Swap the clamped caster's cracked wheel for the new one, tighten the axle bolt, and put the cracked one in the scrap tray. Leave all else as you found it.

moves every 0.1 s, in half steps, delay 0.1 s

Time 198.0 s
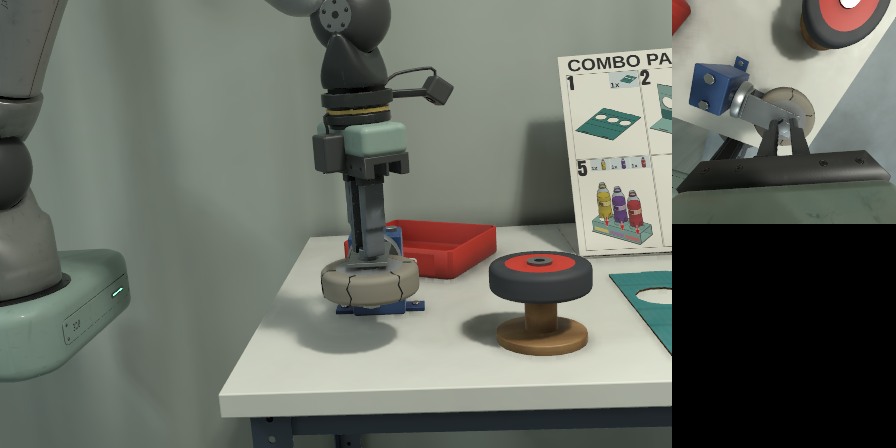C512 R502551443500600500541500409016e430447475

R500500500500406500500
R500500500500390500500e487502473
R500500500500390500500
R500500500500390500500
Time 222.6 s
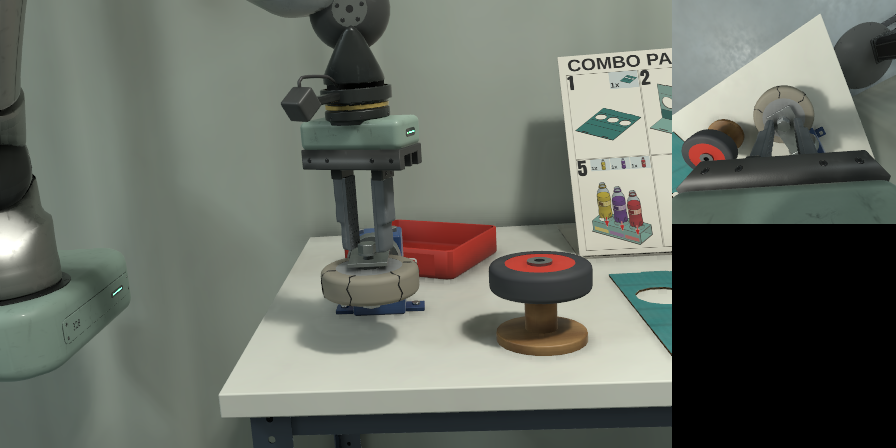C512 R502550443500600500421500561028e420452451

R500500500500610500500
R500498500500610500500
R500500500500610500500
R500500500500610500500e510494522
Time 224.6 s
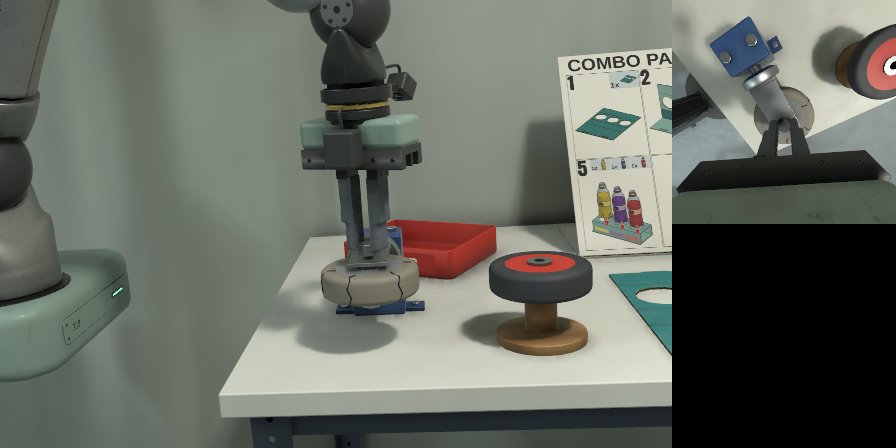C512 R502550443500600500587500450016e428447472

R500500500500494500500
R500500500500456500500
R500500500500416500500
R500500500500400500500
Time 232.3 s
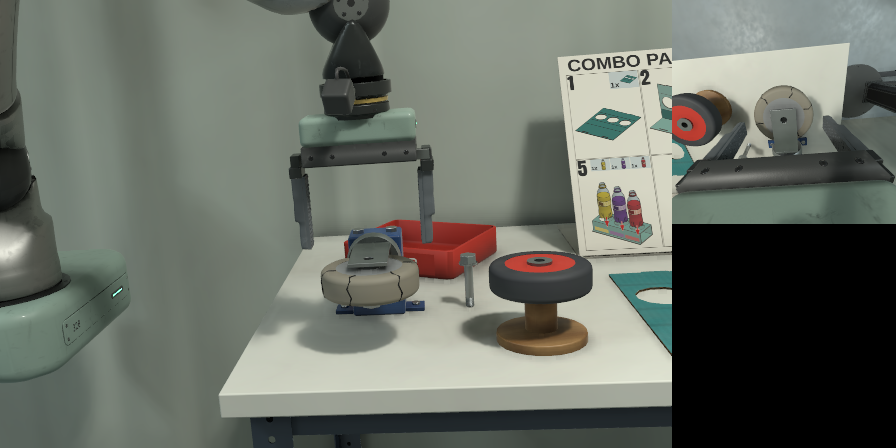C512 R502549443500600500401500511110e418455445

hold
hold
hold
hold
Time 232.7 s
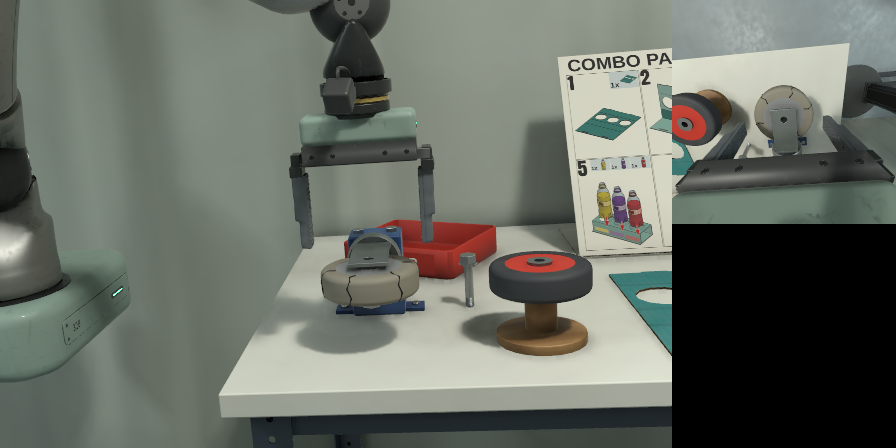C512 R502549443500600500401500511110e418455445

R500520500
R500538500
R500548500
R499546503
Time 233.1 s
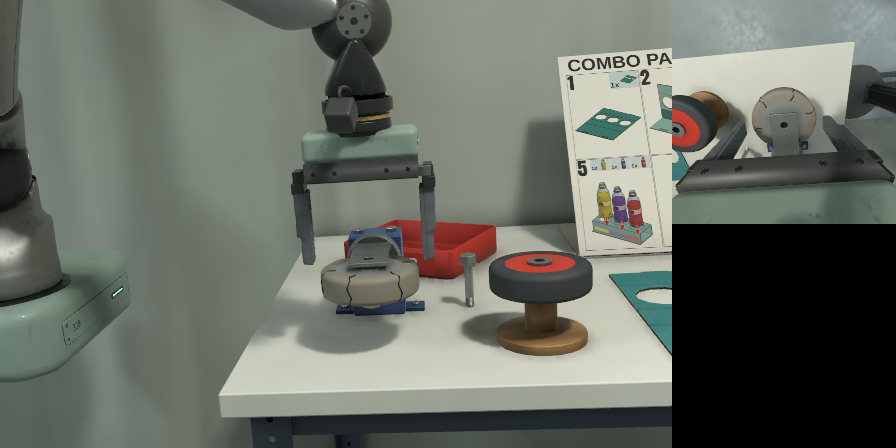C512 R502554443500600500401500511110e420456444

R501534502
R500520500
R500508500
R500502500
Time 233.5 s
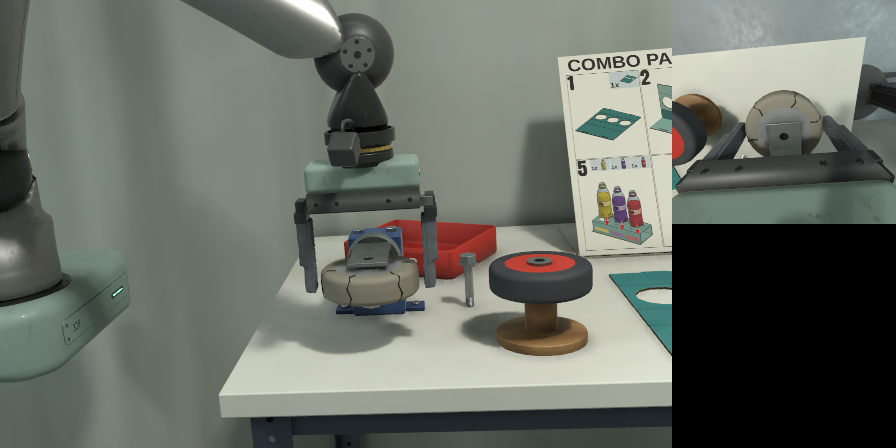C512 R502561444500600500401500510110e422459443

hold
R500500500499500498460
R500500500500500500460
R500500500500500500460
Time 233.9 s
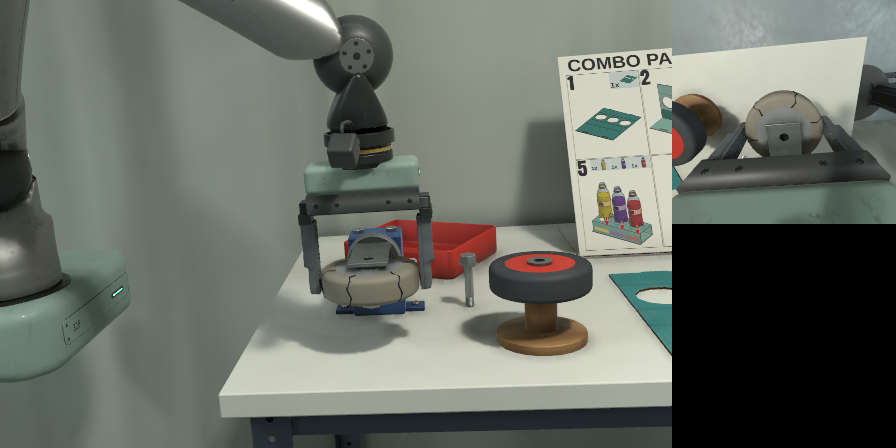C512 R502561444500600500401500510099e422459443

R500500500500500500490
R500500500500500500490
R500500500500500500490
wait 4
R497498473
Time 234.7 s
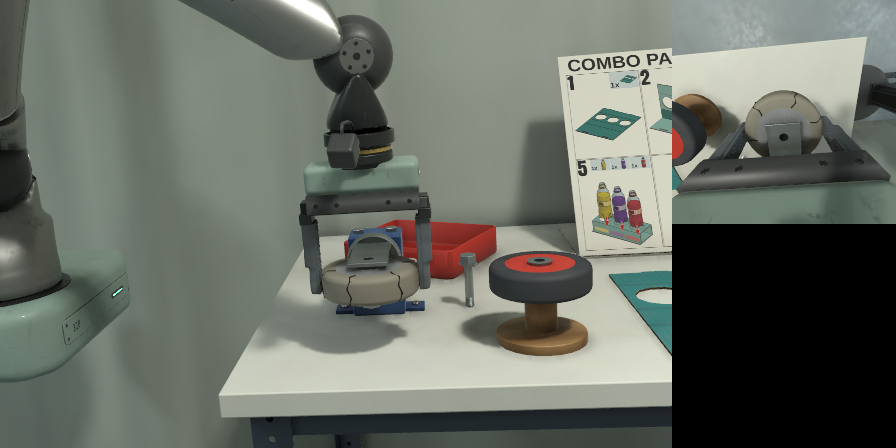C512 R502561444500600500401500510100e422459443

R492498445
R489500426
R490498420
R491492429
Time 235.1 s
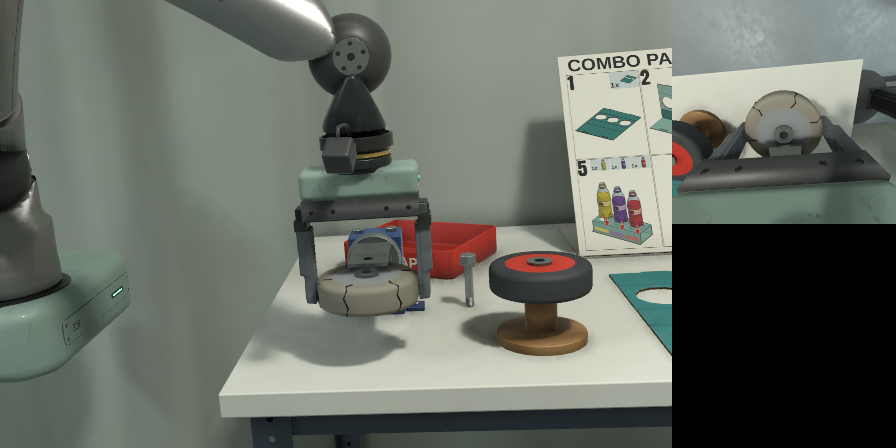C512 R501561434500600500401500510100e420461439

R494484447e485510481
R495466470
R499448488
R503440512
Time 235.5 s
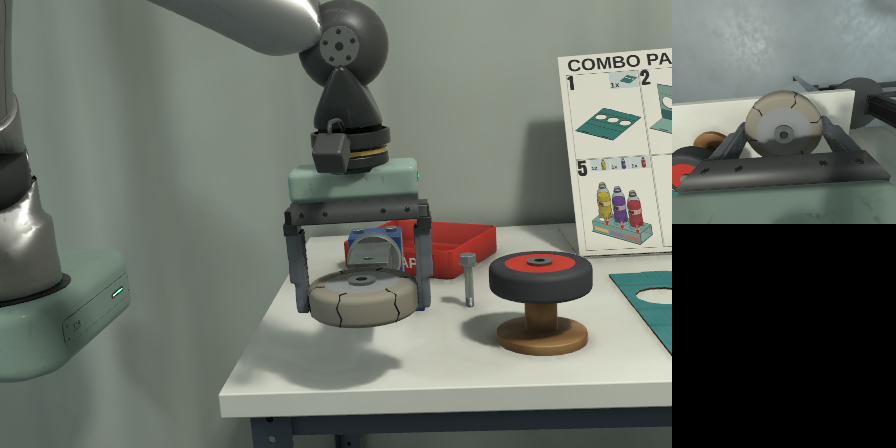C512 R499557421500600501401500511100e417462436

R508444531
R511462553
R517482573
R523494593
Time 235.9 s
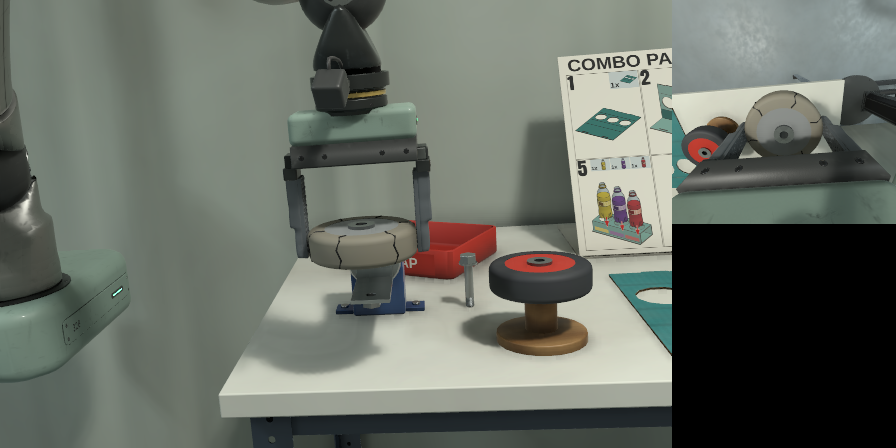C512 R501546428500600500401500511100e416457441

R526496605e523486531
R524496609e525490531
R523498607e528492534
R526496608e530494535
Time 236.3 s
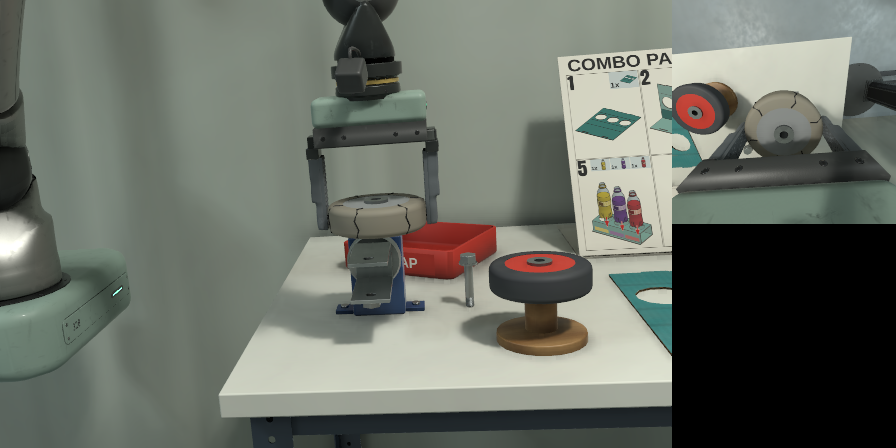C512 R505545449500600500401500511100e421454448

R526496608
R526496608
R524496609
R526496608
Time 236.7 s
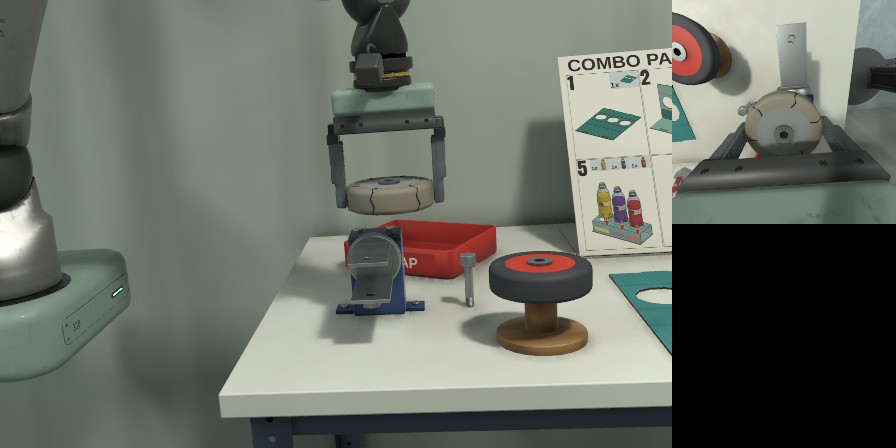C512 R510544474500600500401500511100e428453457

R526498608
R526498608e543512536
R525496606e543516536
R521496601
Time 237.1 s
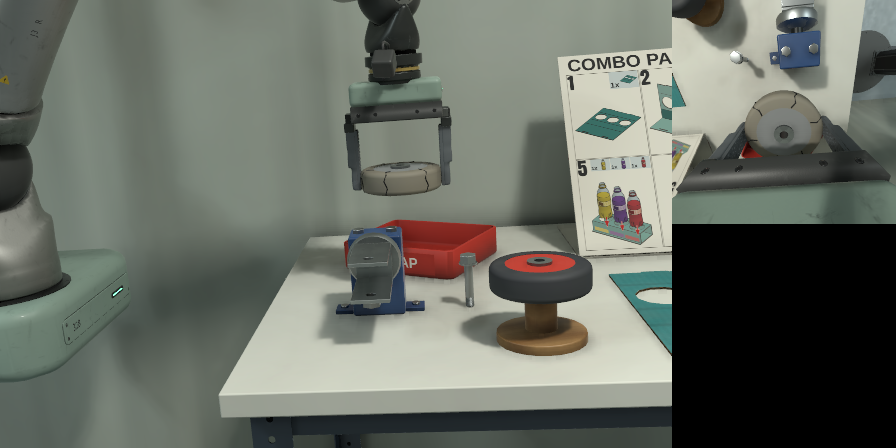C512 R516544498500600500401500511100e437454466

R521500597
R519514579
R515534559
R509554535
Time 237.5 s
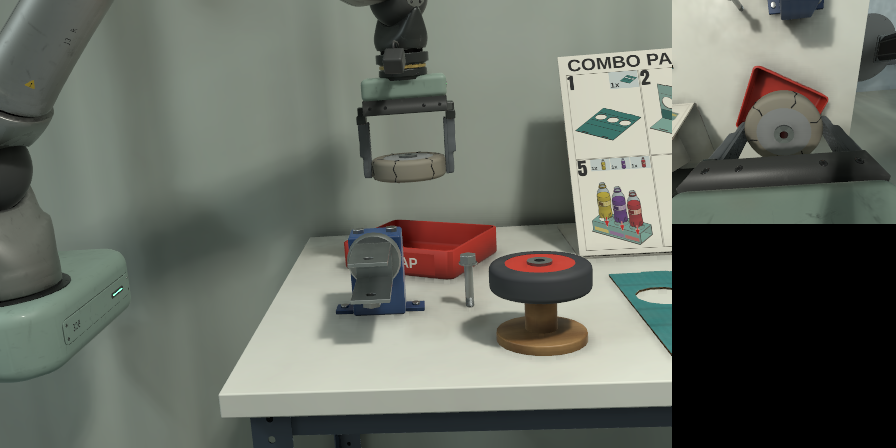C512 R520545518500600500401500511100e445458475

R503566515
R499560503
R500544500
R500522500
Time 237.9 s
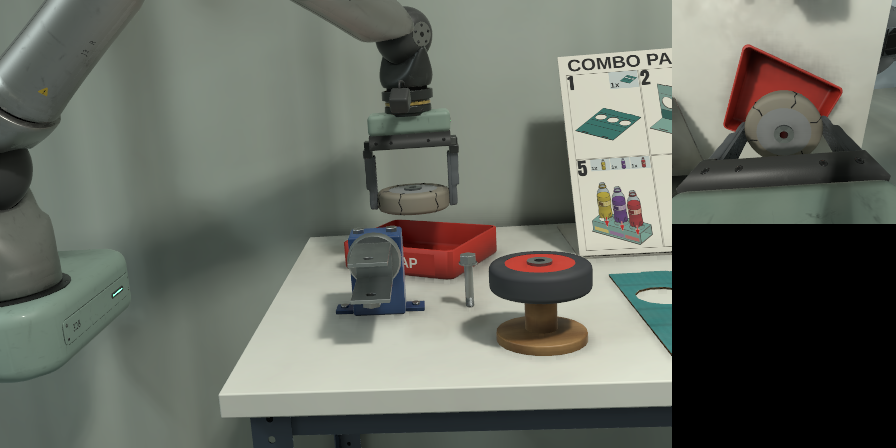C512 R521558523500600500401500511100e451463477

hold
hold
hold
R506518491
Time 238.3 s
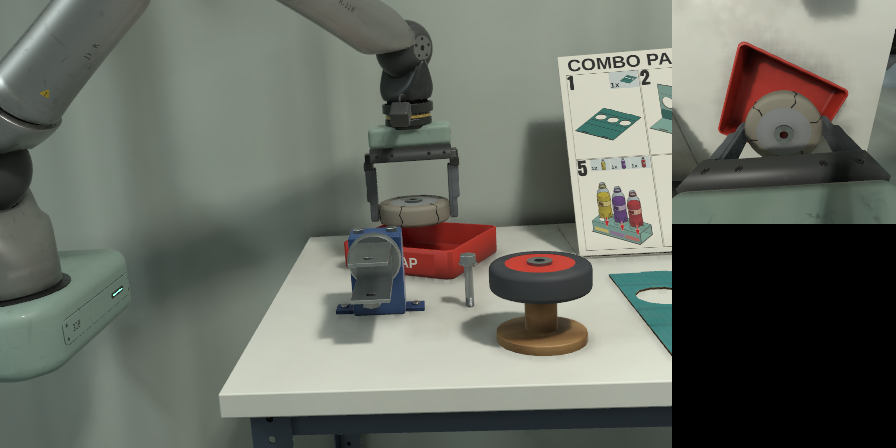C512 R521561523500600500401500510100e452464477

R510538486e519524490
R508550490
R502548499
R498536501
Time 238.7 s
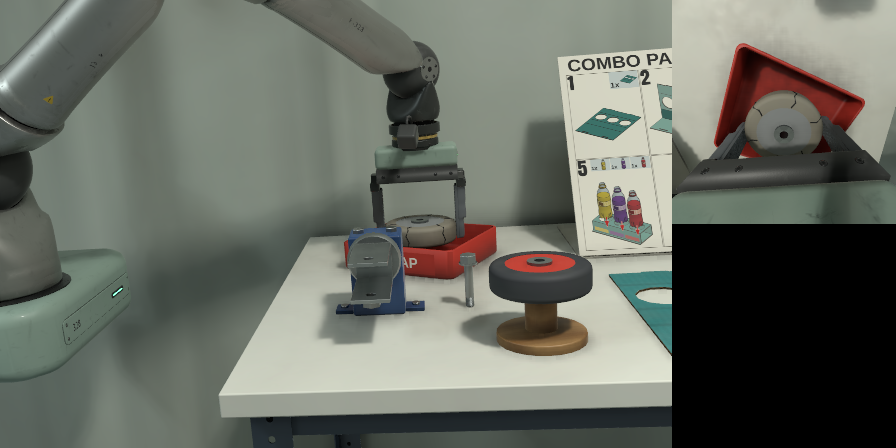C512 R522569521500600500401500511100e455468476

R500520500
hold
hold
hold
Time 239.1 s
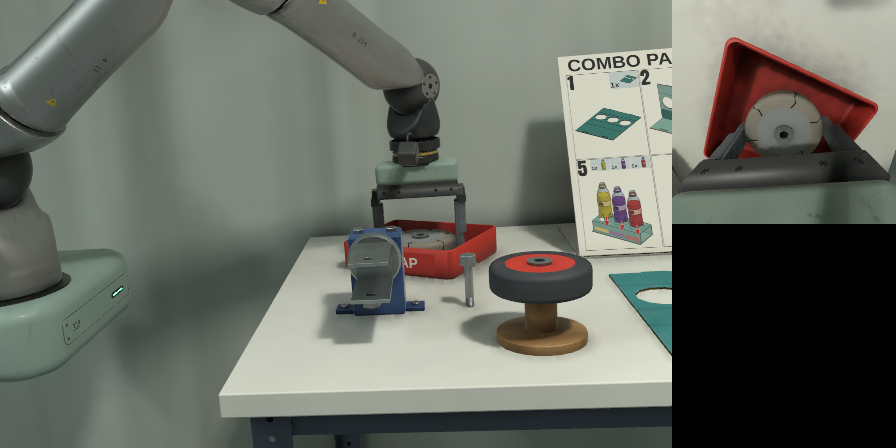C512 R522573521500600500401500511100e457470476

R500500500500500500511
hold
hold
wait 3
R500474500
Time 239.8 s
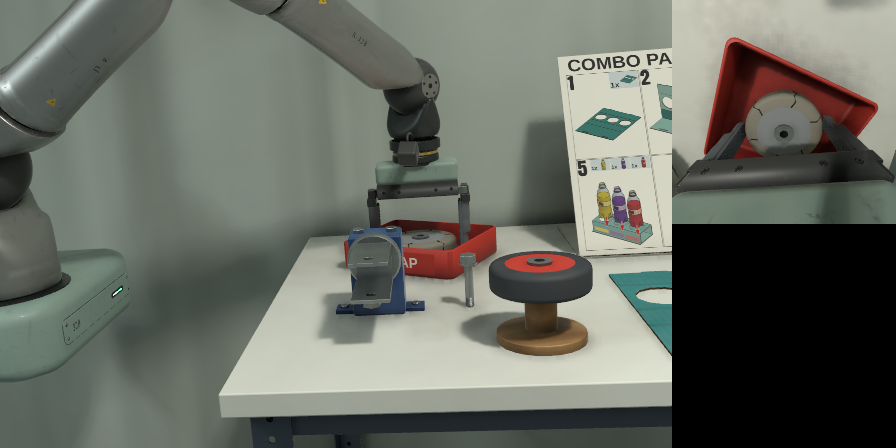C512 R522573521500600500401500511110e457470476

R501448497
R502436489
R505440475
R512454453
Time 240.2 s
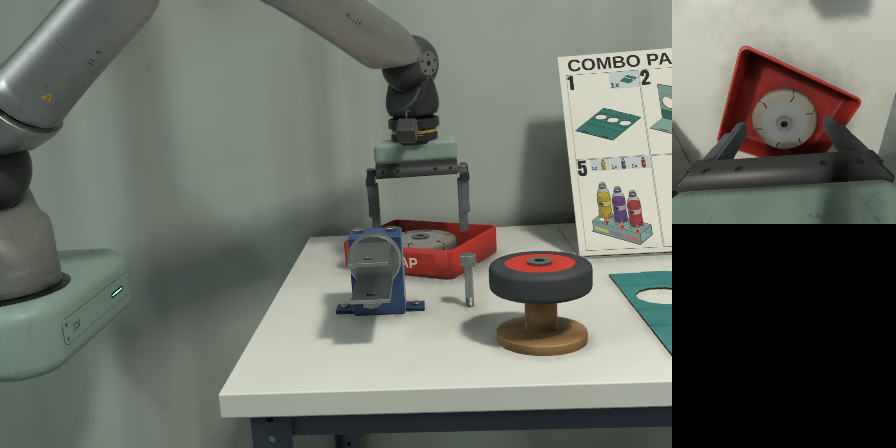C512 R522564520500600500401500511110e454467476

R516472434
R521486416e491508461
R524490405e492514455
R526492399e493514457
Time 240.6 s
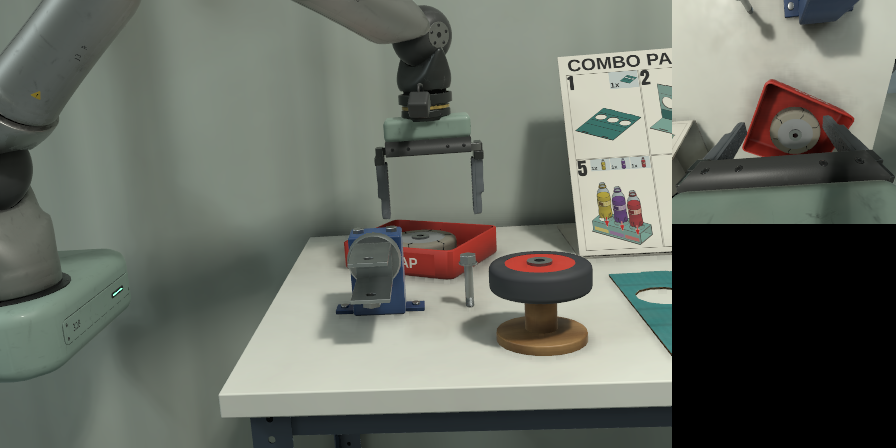C512 R526557507500600500401500511110e451465469

R526492399e496514462
R526492399e497518463
R525492400e498522465
R525492400e501524468
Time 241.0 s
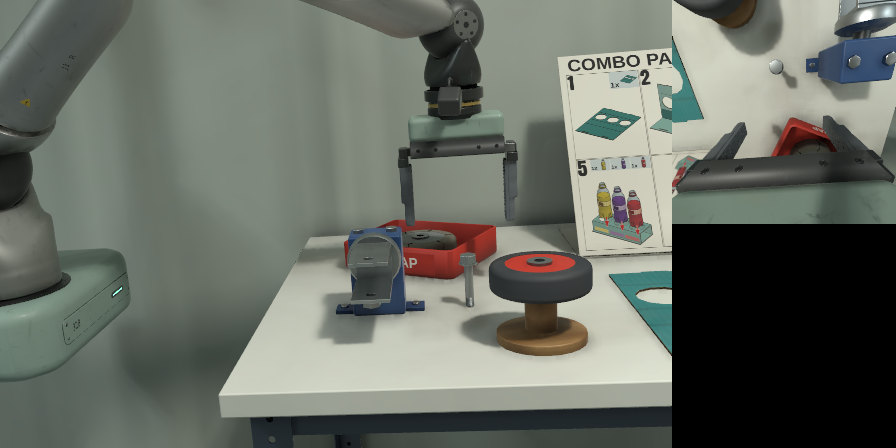C512 R532555485500600500401500510110e450469460

R525490400e503526469
R525492400
R526492401
R525492404
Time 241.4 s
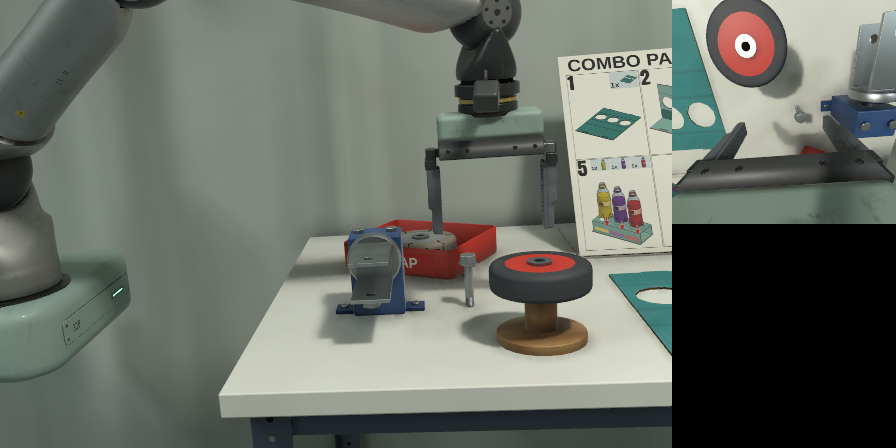C512 R538553463500600500401500510110e450475453

R522492411
R518494433
R512496456
R507498474
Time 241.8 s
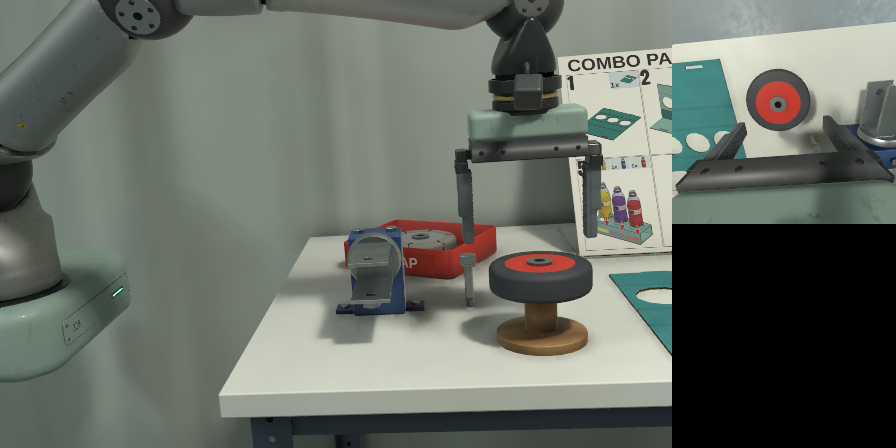C512 R543551444500600501401500511110e454483450

R504500485
R503500493
hold
hold
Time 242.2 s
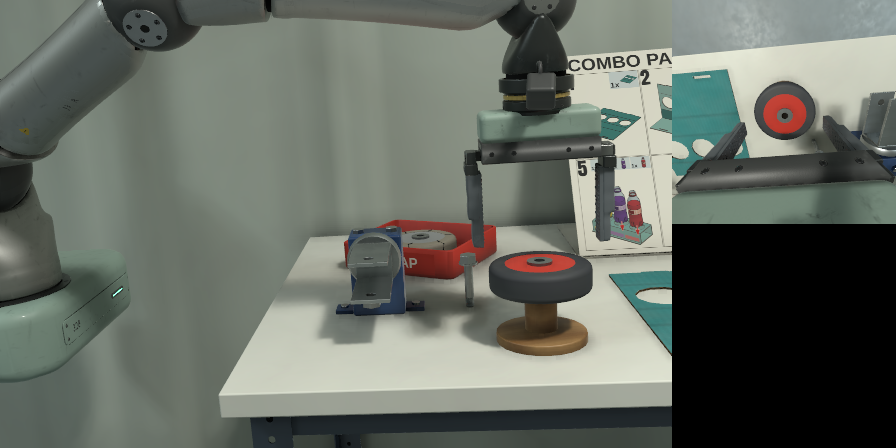C512 R545551440500600500401500510110e455485450

hold
R497516492
R496532486
R496542491
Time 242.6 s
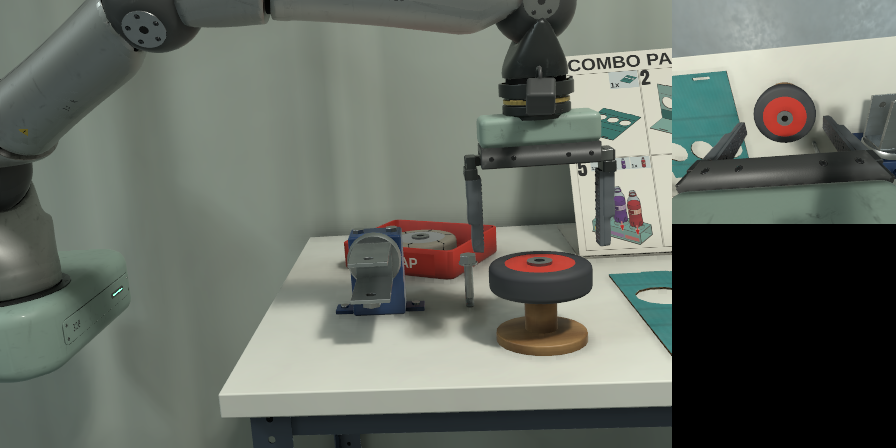C512 R544553439500600500401500510110e455485449

R499542498
R501534502
R500522500
R500510500
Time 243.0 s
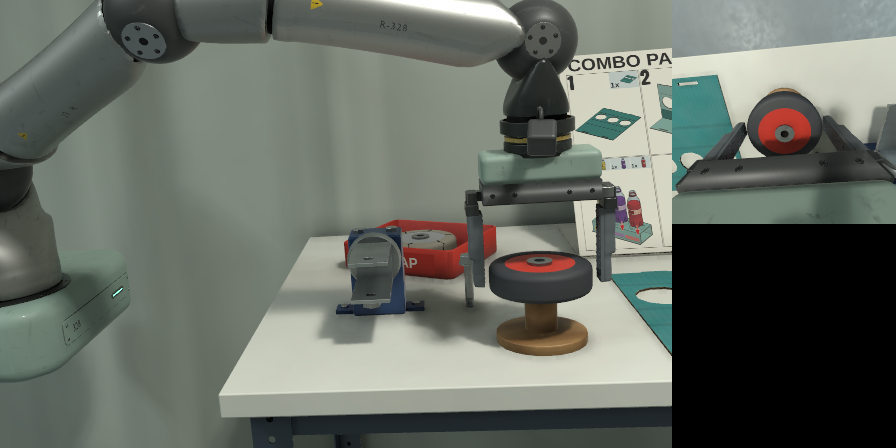C512 R544561438500600500401500511110e455488447

hold
hold
R500498500500500500460
R500498500500500500460
